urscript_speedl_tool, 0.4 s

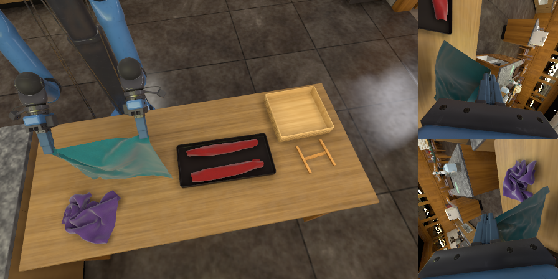R -562 739 328, 13 61 -78, -11 79 61, 2. L -244 739 384, 13 61 -78, 10 -79 -61, 2. Base. Camera 1121, -2 90 44, 100 2 0

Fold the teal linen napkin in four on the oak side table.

speedl(in_tool([0.000, 0.000, 0.000, 0.00, 0.00, 0.00]), a=5) # right
rq_move(247) # right
speedl(in_tool([0.000, 0.000, 0.000, 0.00, 0.00, 0.00]), a=5) # left
rq_move(246) # left
set_base([0.000, 0.000, 0.000])
